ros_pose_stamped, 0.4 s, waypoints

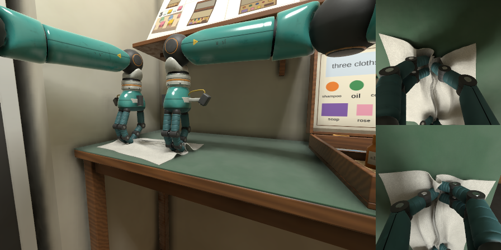R 567 23 16, -1 0 -100, -90 44 1, 0, tips 0 -8 143, 12 6 144, -12 7 145. L 664 172 17, -2 0 -100, 85 -52 -1, 1, tips 0 -4 143, 12 -22 145, -12 -21 146. Base. Head 0 7. Camera 181 0 116, 99 0 -12, 0 -100 0
right_pose: {position: {x: 0.5668, y: 0.0228, z: 0.0156}, orientation: {x: 0.530, y: -0.848, z: -0.004, w: 0.006}}
right_gripper: {position: 0.0000}
right_thumb: {thumb_x: 0.0000, thumb_y: -0.0077, thumb_z: 0.1433}
right_index: {index_x: 0.0115, index_y: 0.0064, index_z: 0.1445}
right_middle: {middle_x: -0.0115, middle_y: 0.0069, middle_z: 0.1447}
left_pose: {position: {x: 0.6639, y: 0.1723, z: 0.0169}, orientation: {x: -0.872, y: -0.489, z: 0.008, w: 0.003}}
left_gripper: {position: 0.0008}
left_thumb: {thumb_x: 0.0000, thumb_y: -0.0039, thumb_z: 0.1431}
left_index: {index_x: 0.0115, index_y: -0.0224, index_z: 0.1454}
left_middle: {middle_x: -0.0115, middle_y: -0.0211, middle_z: 0.1459}
base: {forward: 0.0000, left: 0.0000, turn_left: 0.000}
head: {pan: -0.001, tilt: 0.119}

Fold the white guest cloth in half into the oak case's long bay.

right_pose: {position: {x: 0.5668, y: 0.0228, z: 0.0186}, orientation: {x: 0.526, y: -0.850, z: -0.001, w: 0.002}}
right_thumb: {thumb_x: 0.0000, thumb_y: 0.0036, thumb_z: 0.1378}
right_index: {index_x: 0.0115, index_y: -0.0018, index_z: 0.1408}
right_middle: {middle_x: -0.0115, middle_y: -0.0016, middle_z: 0.1412}
left_pose: {position: {x: 0.6648, y: 0.1724, z: 0.0199}, orientation: {x: -0.872, y: -0.489, z: 0.007, w: 0.002}}
left_gripper: {position: 0.0000}
left_thumb: {thumb_x: 0.0000, thumb_y: -0.0177, thumb_z: 0.1344}
left_index: {index_x: 0.0115, index_y: -0.0117, index_z: 0.1421}
left_middle: {middle_x: -0.0115, middle_y: -0.0075, middle_z: 0.1413}
base: {forward: -0.0001, left: 0.0000, turn_left: 0.000}
head: {pan: -0.002, tilt: 0.120}
